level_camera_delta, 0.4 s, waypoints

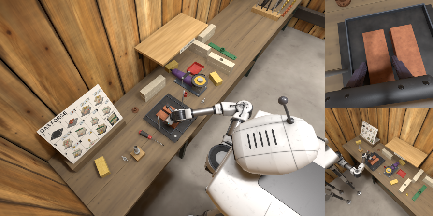R 20 1207 668, -34 86 38, 64 -8 77, 64. Base. Camera 1252, -1 85 53, 100 1 0

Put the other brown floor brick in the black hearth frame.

R496487502520500483500
